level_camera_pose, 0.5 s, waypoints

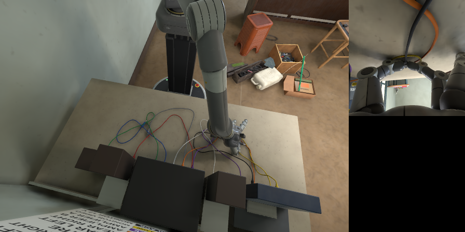R 350 854 249, 58 81 -3, 21 -11 97, 5, tips 0 -18 158, 30 121 160, 0 11 160, -30 122 160. Base. Camera 863, 0 90 43, 100 0 0
R588714312558581497521489597005t500500500i500500500m500500500r500500500 B500500500

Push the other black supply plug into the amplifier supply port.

R587709313558581498521488597000t500507497i500491507m500490495r500494504
